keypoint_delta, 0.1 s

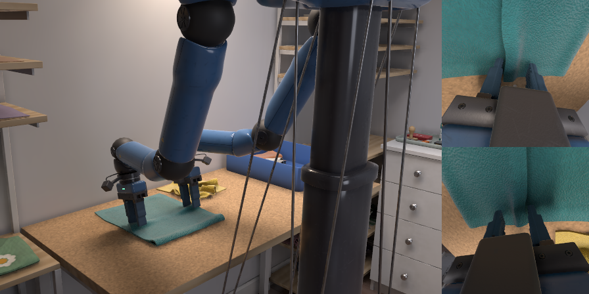R -93 580 1439, 17 97 -18, -67 25 70, 40. L -249 581 1289, 18 97 -18, 67 -25 -70, 40. Base. Camera 615, 0 26 97, 100 -1 0

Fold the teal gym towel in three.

R500496501498502501497500501 L501496500496502503496500503 B500500500
